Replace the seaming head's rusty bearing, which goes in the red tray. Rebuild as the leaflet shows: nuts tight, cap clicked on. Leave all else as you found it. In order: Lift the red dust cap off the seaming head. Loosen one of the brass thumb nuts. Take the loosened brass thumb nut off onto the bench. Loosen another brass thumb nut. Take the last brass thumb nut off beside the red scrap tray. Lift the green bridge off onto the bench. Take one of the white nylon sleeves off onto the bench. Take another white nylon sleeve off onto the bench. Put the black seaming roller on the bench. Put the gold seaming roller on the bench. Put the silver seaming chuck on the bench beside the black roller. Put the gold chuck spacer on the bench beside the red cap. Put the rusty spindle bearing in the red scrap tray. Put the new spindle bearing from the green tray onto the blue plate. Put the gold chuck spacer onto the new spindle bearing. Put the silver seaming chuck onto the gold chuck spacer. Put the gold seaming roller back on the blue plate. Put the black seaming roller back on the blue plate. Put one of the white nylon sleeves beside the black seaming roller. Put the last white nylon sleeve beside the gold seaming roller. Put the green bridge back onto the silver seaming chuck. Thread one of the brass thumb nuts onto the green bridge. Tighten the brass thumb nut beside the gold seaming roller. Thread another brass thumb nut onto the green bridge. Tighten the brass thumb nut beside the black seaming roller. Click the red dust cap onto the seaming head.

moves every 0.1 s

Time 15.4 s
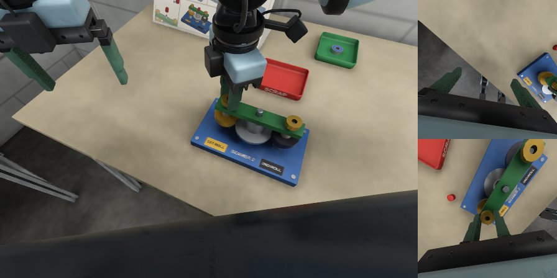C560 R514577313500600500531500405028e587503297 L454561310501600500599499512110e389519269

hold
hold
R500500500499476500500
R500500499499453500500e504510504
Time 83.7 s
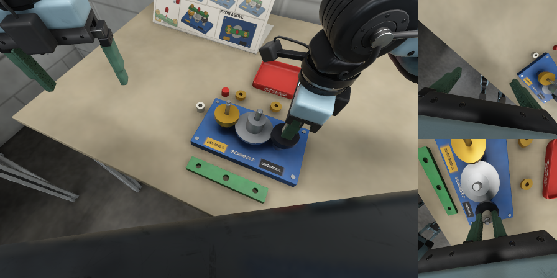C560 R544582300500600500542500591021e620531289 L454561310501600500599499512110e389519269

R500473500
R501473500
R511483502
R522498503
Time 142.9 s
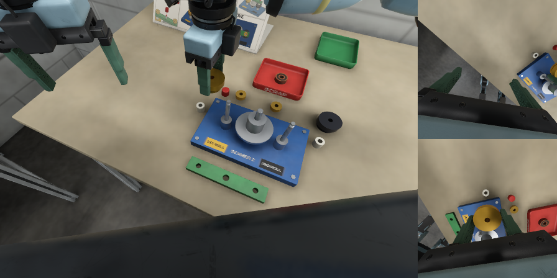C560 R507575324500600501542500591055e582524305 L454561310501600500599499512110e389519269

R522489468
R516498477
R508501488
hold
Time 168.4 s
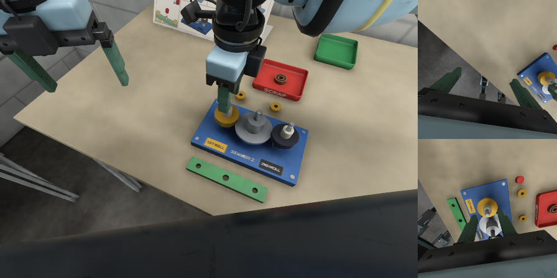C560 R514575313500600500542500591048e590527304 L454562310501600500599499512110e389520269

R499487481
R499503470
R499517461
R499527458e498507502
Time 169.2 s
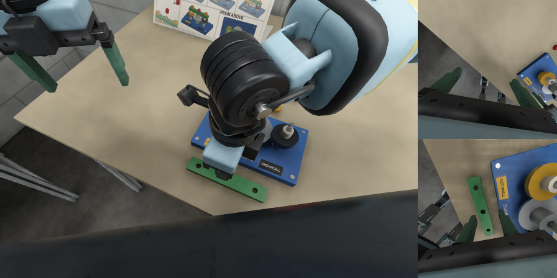C560 R513593284500600500542500591048e587532305 L454562310501600500599499512110e389520269

R500526486
R500515494
hold
hold
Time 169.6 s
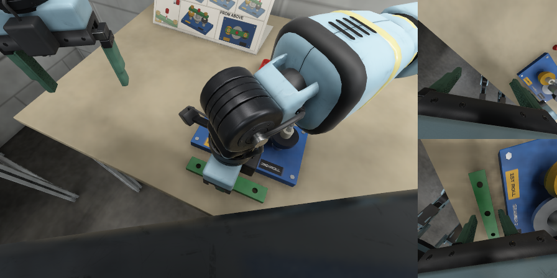C560 R513599281500600500542500591048e585537306 L454562310501600500599499512110e389520269

R500507500
R500513500
R500512500
R500509500e499502500
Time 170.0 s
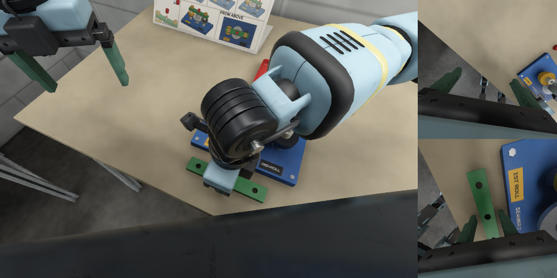C560 R513603281500600500542500591048e585539306 L454562310501600500599499512110e389520269

hold
R500501501
hold
R500500500500500500472
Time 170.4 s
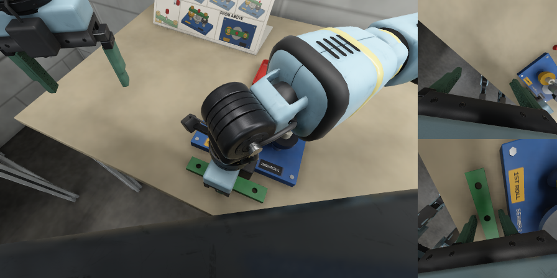C560 R513604282500600500542500591048e585539306 L454562310501600500599499512110e389520270

hold
R500501500
hold
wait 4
R500496500
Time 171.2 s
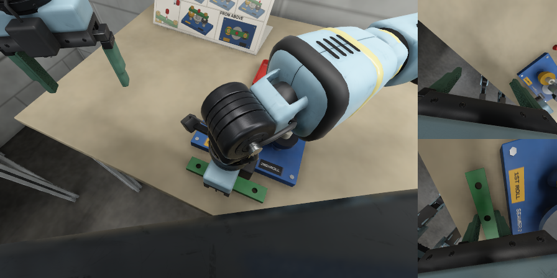C560 R513604282500600500542500591032e585540306 L454562310501600500599499512110e389520270

R500489500
R501473503
R504460507
R508454513
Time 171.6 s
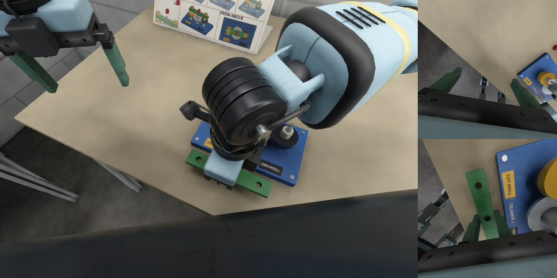C560 R514594283500600500542500591032e587534306 L454562310501600500599499512110e389520269

R512456520
R516462528
R520469532e527487489
R522475535e526492489
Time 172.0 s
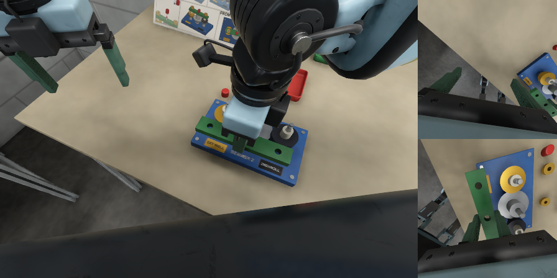C560 R521578294500600500542500591032e597526302 L454562310501600500599499512110e389520269

R522481535e522496490
R517490528e515499493
R512496520e512500495
R506499510500500500500e505501498
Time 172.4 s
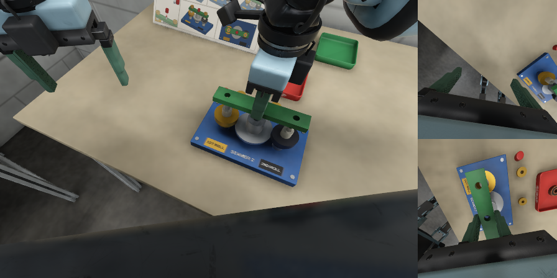C560 R529573306500600500542500591032e604525298 L454562310501600500599499512110e389519269

R501499503e503499499
hold
hold
hold
hold
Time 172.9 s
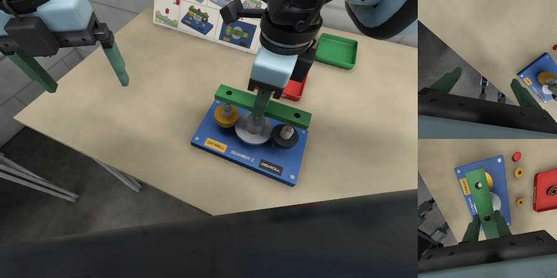C560 R529573307500600500542500591032e605526298 L454562310501600500599499512110e389520269

R500502500
R501505500500501500500
R501507500
R500508500
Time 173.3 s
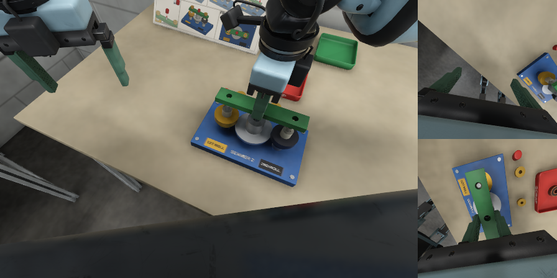C560 R529576307500600500543500590032e605527298 L454562310501600500599499512110e389520269

R500512499
R500514499
R500512500
R500507501
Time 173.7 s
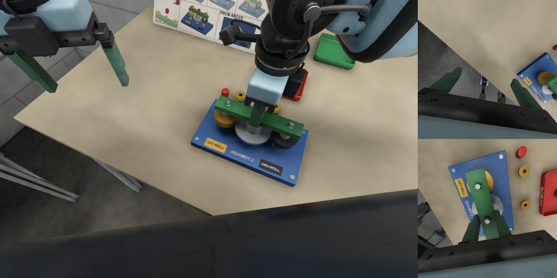C560 R529582307500600500543500590032e605530298 L454562310501600500599499512110e389520269

R500503500
hold
hold
R500499500500500500500
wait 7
R500498500500500500514
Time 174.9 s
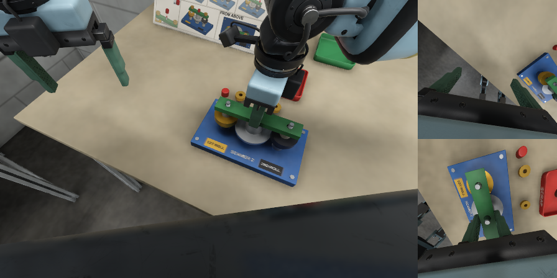C560 R529582307500600500543500590032e605530299 L454562310501600500599499512110e389520269

R500500500
hold
hold
hold
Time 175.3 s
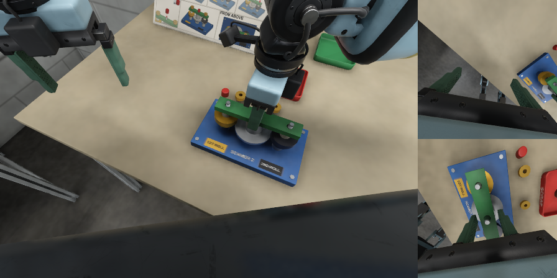C560 R529582307500600500543500590046e605530299 L454562310501600500599499512110e389520269

R500490500
R500474500
R499472507
R499483517
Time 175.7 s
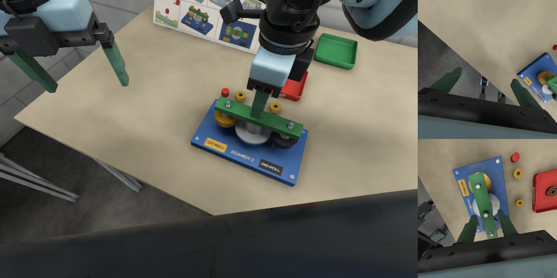C560 R529573309500600500543500590046e605527298 L454562310501600500599499512110e389520270

R498500529
R497515540
R496526544e489511507
R496531543
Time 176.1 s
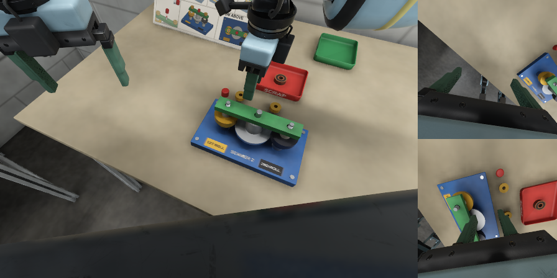C560 R528580326500600499543500590046e600530301 L454562310501600500599499512110e389520269

R497534540
R497537536
R498534527
R499530517
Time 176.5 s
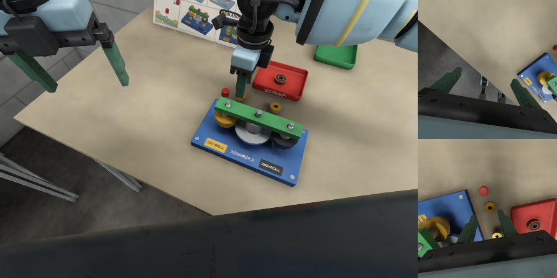C560 R527595340500600499543501590046e594537304 L454562310501600500599499512110e389520269

R499519508
hold
hold
R501502500
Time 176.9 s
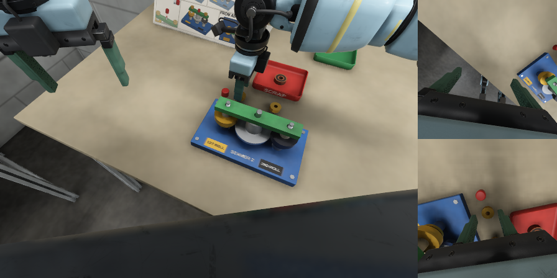C560 R527598341500600500543500590046e593540304 L454562310501600500599499512110e389520270

R501508501
R500513501500499500500
R500513500
R500510500
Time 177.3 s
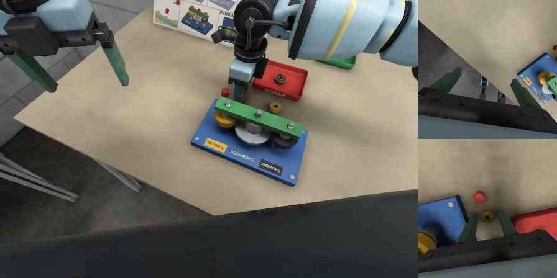C560 R527603341500600500542500591046e593542304 L454562310501600500599499512110e389520269

hold
hold
R500500500500500500472
hold
